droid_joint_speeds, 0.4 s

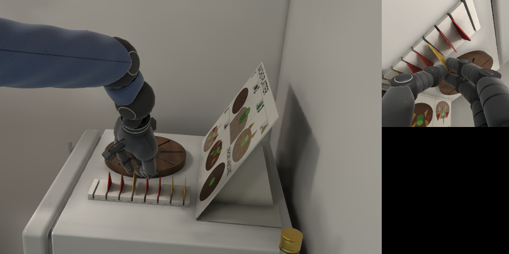R joints 113 47 -117 115 -43 24 28, 693 -89 77, -5 55 -84, -73 56 41, 0, tips 0 -8 177, 15 9 178, -15 8 178. Torso joints 587. Camera 839 -1066 607, -3 92 -39, 100 6 6

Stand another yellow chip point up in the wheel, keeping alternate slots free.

[-0.01, -0.09, 0.18, 0.15, 0.01, -0.49, 0.88, 1.00, 0.000, 0.000, 0.000, 0.000, 0.000, 0.000, 0.000, 0.000, 0.000, 0.000]
